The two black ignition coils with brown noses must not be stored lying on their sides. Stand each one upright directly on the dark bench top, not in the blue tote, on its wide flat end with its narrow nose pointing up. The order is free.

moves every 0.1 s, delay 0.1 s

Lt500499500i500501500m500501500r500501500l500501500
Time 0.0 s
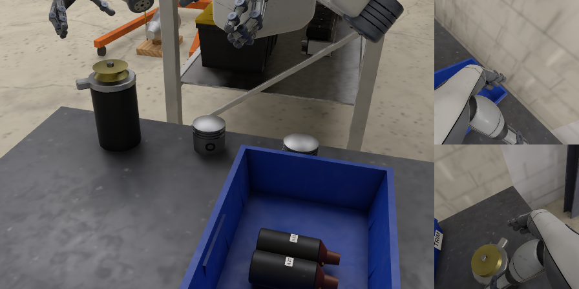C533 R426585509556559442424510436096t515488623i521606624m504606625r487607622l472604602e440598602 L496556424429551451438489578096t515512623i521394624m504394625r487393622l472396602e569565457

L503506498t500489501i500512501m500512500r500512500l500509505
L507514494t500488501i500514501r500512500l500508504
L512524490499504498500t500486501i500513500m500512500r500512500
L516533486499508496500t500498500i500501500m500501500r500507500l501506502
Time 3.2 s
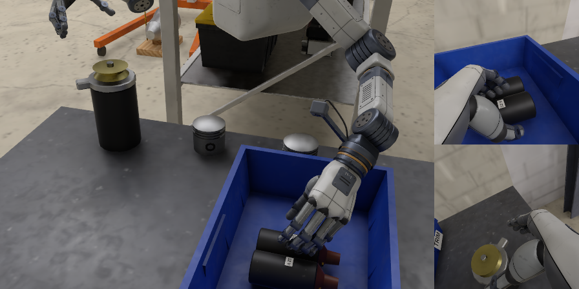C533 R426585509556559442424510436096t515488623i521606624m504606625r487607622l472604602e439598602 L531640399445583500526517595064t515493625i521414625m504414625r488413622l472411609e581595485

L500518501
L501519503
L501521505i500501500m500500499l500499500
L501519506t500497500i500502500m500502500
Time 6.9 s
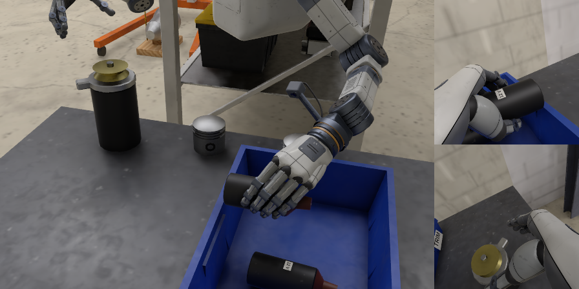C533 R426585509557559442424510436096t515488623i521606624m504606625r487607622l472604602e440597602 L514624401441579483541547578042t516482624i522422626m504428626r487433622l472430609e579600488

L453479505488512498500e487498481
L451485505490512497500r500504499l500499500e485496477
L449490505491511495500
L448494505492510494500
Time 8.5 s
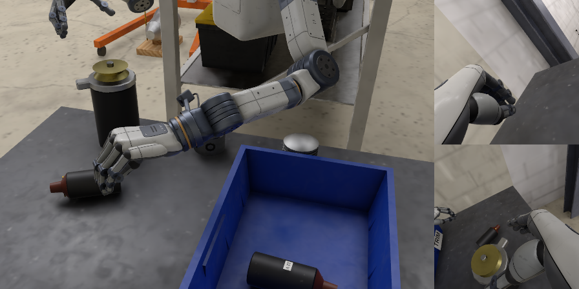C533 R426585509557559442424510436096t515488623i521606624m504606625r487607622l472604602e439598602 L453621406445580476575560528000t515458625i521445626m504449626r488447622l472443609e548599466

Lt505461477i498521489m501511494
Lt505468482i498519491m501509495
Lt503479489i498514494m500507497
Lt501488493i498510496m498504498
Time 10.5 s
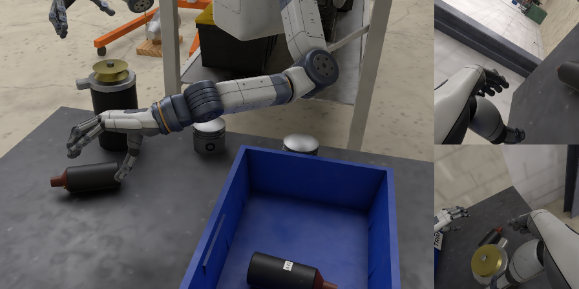C533 R426585509557559442424510436096t515488623i521606624m504606625r487607622l472604602e439598602 L446624423449580468586547478073t515497624i521410625m504409625r487409622l472409609e547598465

L494502513490515494500
L495502513491515494500
L495502513492516495500
L495502512492516495500
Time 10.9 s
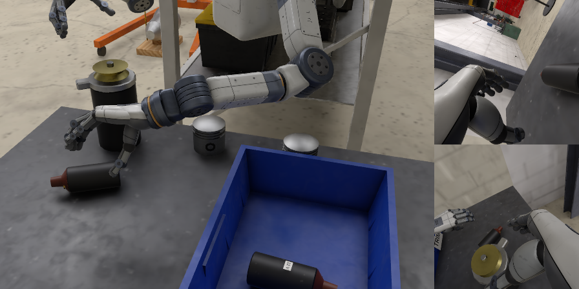C533 R426585509556559442424510436096t515488623i521606624m504606625r487607622l472604602e439598602 L443624429449580468582534454072t515496624i521410625m504409625r487409622l472409609e544597463

L494502513492516495500
L494503513492516495500
L494503513493516495500
L495503513493516495500
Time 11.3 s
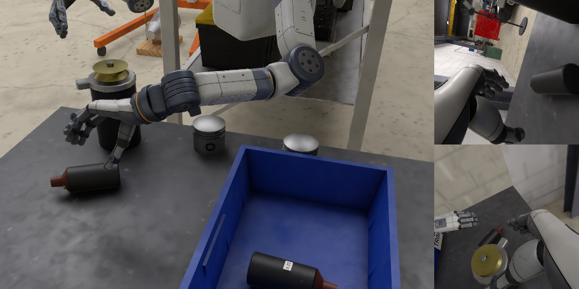C533 R426585509556559442424510436096t515488623i521606624m504606625r487607622l472604602e439598602 L441626435448580471570521432072t515496624i521410625m504409625r487409622l472409609e538595461

L495503513493517495500
L494504513494517495500
L493506514494517495500
L494507514494516495500
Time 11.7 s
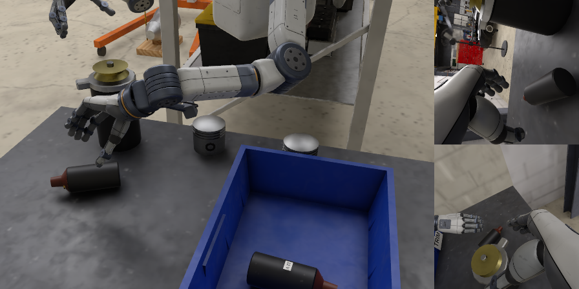C533 R426585509556559442424510436096t515488623i521606624m504606625r487607622l472604602e439598602 L439627441447581476551509415072t515496624i521410625m504409625r487409622l472409609e531593460

L494508514494516495500
L495510512495514496500
L496513509496511497500
L498514504497507498500
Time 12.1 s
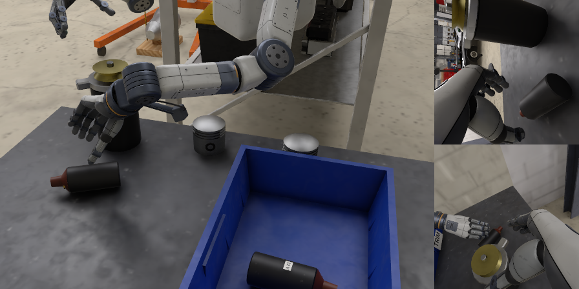C533 R426585509556559442424510436096t515488623i521606624m504606625r487607622l472604602e439598602 L436631446448583481530498405072t515496624i521410625m504409625r487409622l472409609e523591461

L499510502
hold
hold
hold
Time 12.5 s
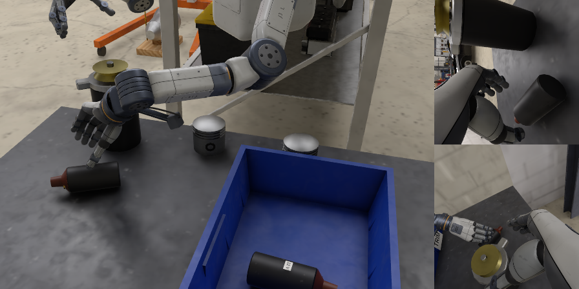C533 R426585509556559442424510436096t515488623i521606624m504606625r487607622l472604602e439598602 L435635448448584483524495403072t515496624i521410625m504409625r487409622l472409609e521592461

L502508499500501500500
L504517499500502500500
L504524500
L502526499t500494500i500506500m500505500r500505500l500505501
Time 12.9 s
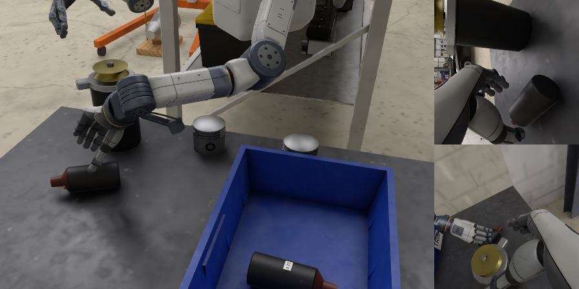C533 R426585509556559442424510436096t515488623i521606624m504606625r487607622l472604602e439598602 L436638448448584483522495403072t515496624i521410625m504409625r487409622l472409609e521592462

L500526500l500505501
L499522500m500505500r500505500l500503500
L500518500t500496500i500502500m500501500l499498499
L500513500t500489500i500506500m500503500
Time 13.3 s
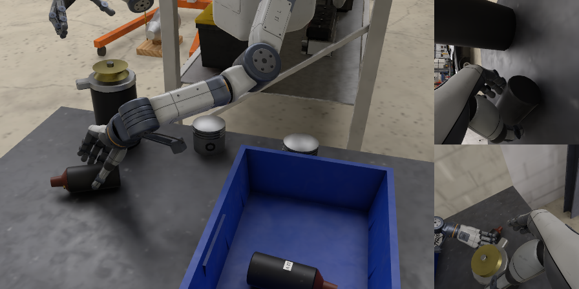C533 R426585509556559442424510436096t515488623i521606624m504606625r487607622l472604602e439598602 L437649447448584484522495403061t515491624i521416625m504414625r487414622l474417611e518595465

Lt499500500i500501500m500502500
L500502499t500503500
hold
Lt500496500i500505500m500501500l499497498
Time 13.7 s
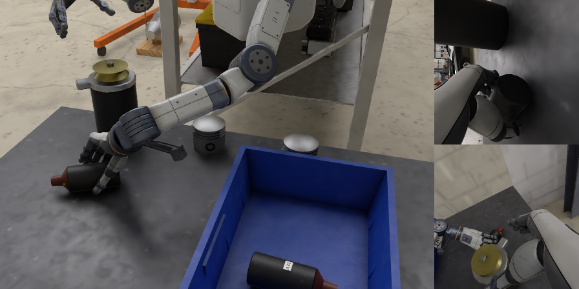C533 R426585509556559442424510436096t515488623i521606624m504606625r487607622l472604602e439598602 L437653448448584484522495403057t515488624i521417625m504415625r487415622l473417611e517596466

Lt500495500m500501500l499497498
Lt500495500i500505500l499497498
Lt500496500i500499500l499497498
Lt500496500l499497498
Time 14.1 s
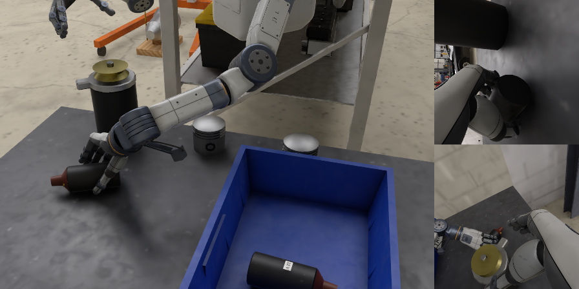C533 R426585509557559442424510436096t515488623i521606624m504606625r487607622l472604602e439598602 L437653448448584484522495403052t515484624i521420625m504415626r487415622l473418611e517596466

Ll499496498
Lt500501500l499491498
Lt501485497i500509499m500505499r500502500l499492498
Lt503468490i500519497m500510498r500505500l499495499
Lt504457483i499525495m500514497r500507499l499500500
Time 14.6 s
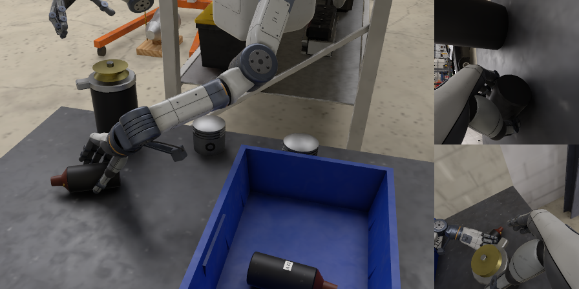C533 R426585509557559442424510436096t515488623i521606624m504606625r487607622l472604602e439598602 L437653447448584483522495403047t515480624i521420625m504416625r487416622l473411609e517596466

Lr501507499
Lt503460484i499526494m500516497r501508499l500501500
Ll500501500
Lm501516497
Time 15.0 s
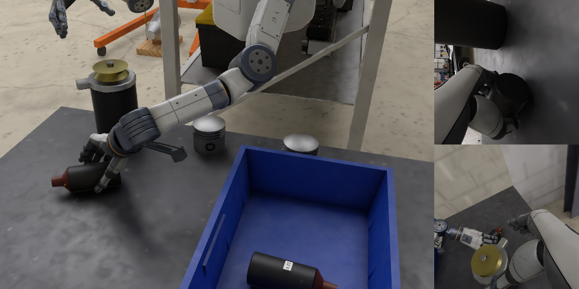C533 R426585509557559442424510436096t515488623i521606624m504606625r487607622l472604602e439598602 L437653447448584484522495403043t517477624i521422625m504417625r487417621l472413610e517596466

Lt501460483l500501500
hold
hold
L500497500t500460483r501507500l500501500
L500496500
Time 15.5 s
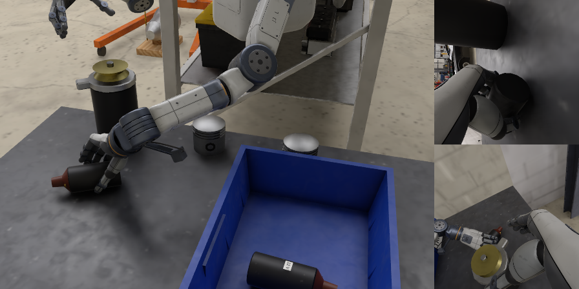C533 R426585509557559442424510436096t515488623i521606624m504606625r487607622l472604602e439598602 L437653447448584484522495403043t518477624i521422625m504417625r487417621l472414610e517596466

hold
hold
hold
L502495500500498500500
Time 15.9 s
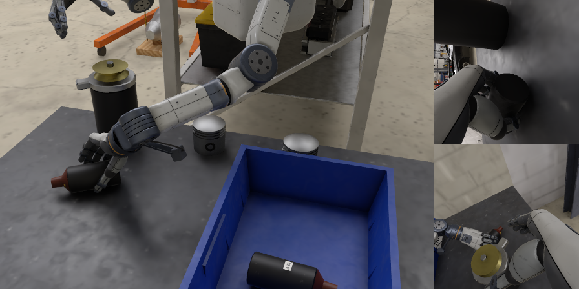C533 R426585509557559442424510436096t515488623i521606624m504606625r487607622l472604602e439598602 L437653447448584484522495403043t518477624i521422625m504417625r488417622l473415610e517595466

L503491500500496500500t499460483r501508499l500501500
L505490501500491500500
L506491501500486500500
L508492502500483500500e529504496
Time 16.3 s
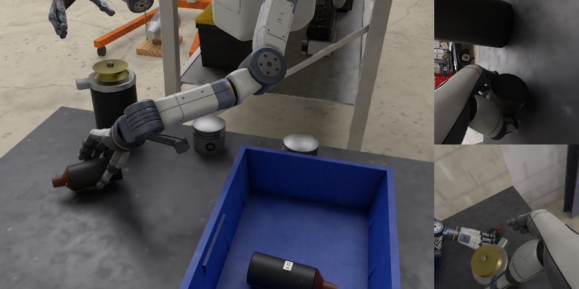C533 R426585509557559442424510436096t515488623i521606624m504606625r487607622l472604602e439598602 L438650447451584478532494405043t517477624i521422625m504417625r488417622l473416610e522597465

L509492501500482501500
L509496502500482501500
L508497502500482500500t498460484l500501500
L508498502500482500500
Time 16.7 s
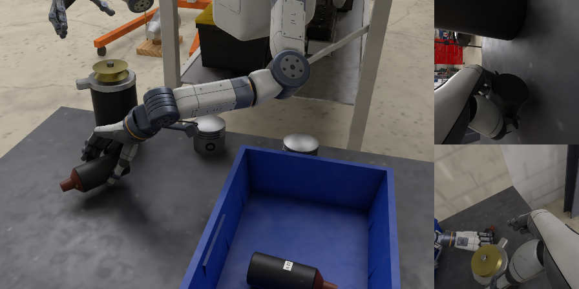C533 R426585509557559442424510436096t515488623i521606624m504606625r487607622l472604602e439598602 L442648448458584466556494417043t517477624i521422625m504417625r488417622l473416610e534598464

L508498502500482501500
L509498502500482501500
L508497501500482500500
L507498502500482500500
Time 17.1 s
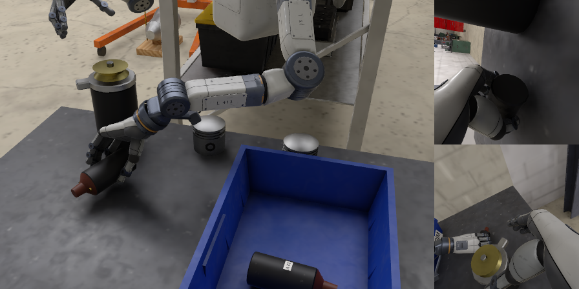C533 R426585509557559442424510436096t515488623i521606624m504606625r487607622l472604602e439598602 L446648448468584456576494435043t515477624i521423625m504417625r488417622l473417610e541599465

L507499503500482501500i500523495r500508499l500501500
L508499502500482501500
L508499501500482500500
L508499502500481500500
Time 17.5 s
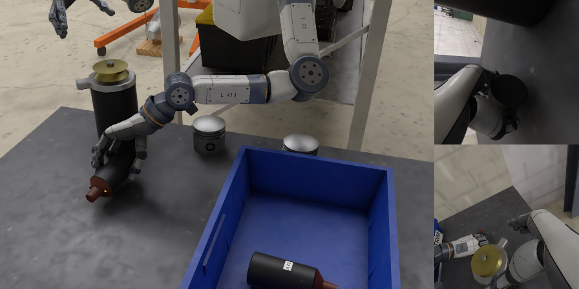C533 R426585509557559442424510436096t515488623i521606624m504606625r487607622l472604602e439598602 L449648448481584449591495458042t515477624i522424625m504417625r488416622l473418610e545603469

L508498502499481500500
L508498501499482500500
L508499501500482500500
L508500502500482500500t502460484
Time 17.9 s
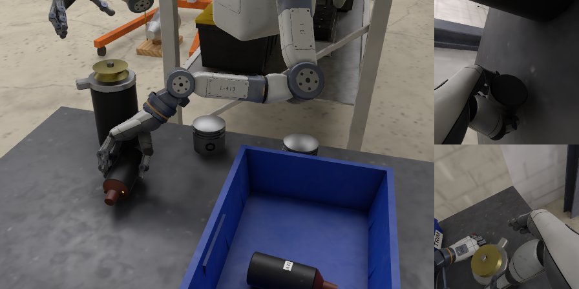C533 R426585509557559442424510436096t515488623i521606624m504606625r487607622l472604602e439598602 L453648448496584446599495485042t514477624i522424625m504417625r488416622l473418610e545609476

L508501501499482500500e492514521
L506503501499484500500
L505505501499487499500
L504505501499493499500
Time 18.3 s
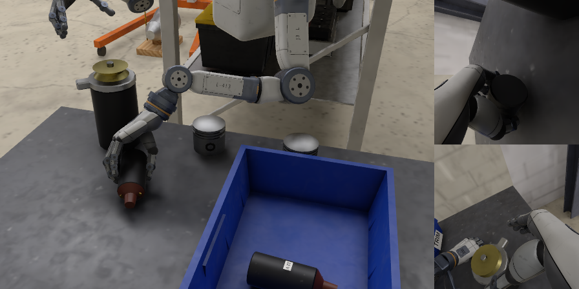C533 R426585509557559442424510436096t515488623i521606624m504606625r487607622l472604602e439598602 L457650448509584447599495510042t514477624i522424625m504417625r488416622l473418610e542615485

L503504501
L502503501
L502504500500500500500t502469490i498517497m500512498r501506499
L501503500t500489498i499506500m500504500r500502500
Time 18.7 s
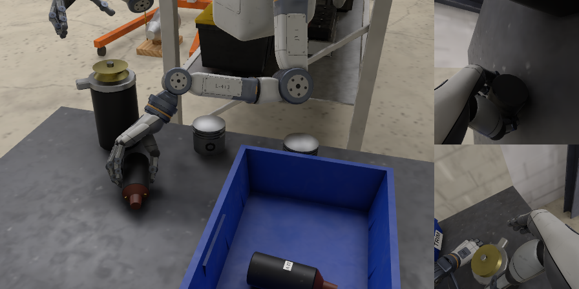C533 R426585509557559442424510436096t515488623i521606624m504606625r487607622l472604602e439598602 L458651448512584446599495514042t514477624i522424625m504417625r488416622l473418610e541616487

Lt500501500i500499500m500499500r500499500l500499500
Lt500503500i501497500m500497500r500496500l500498500
Lt500504500i501495500m500495500r500494500l500494500
Lt499513500i500488500m500490500r500492500l500494499
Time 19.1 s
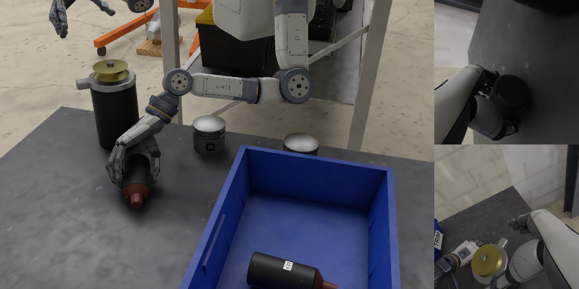C533 R426585509556559442424510436096t515488623i521606624m504606625r487607622l472604602e439598602 L458652448511584446599496514048t515482624i522423625m504415625r488414622l473416610e542616487

Lt499514500i500487500m500495500r500497500l500498500
Lt500509500i499488500m500502500r500503500l499499500
L500501500501500499500t501506500i499488499m500502500r500501500l499495498
L498497500504500501500t501502500
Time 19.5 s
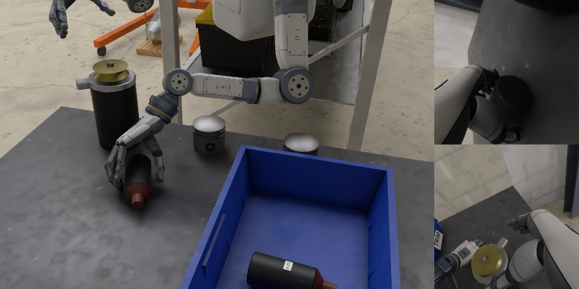C533 R426585509557559442424510436096t515488623i521606624m504606625r487607622l472604602e439598602 L458652448512584447599495514070t515495624i521409625m504411625r488411622l472411609e542616487

L497492498508500502500t500501500i500494499
L498490497513501504500i500504500m500499500
L500491497516501506500i500507501
L501491497518501506500
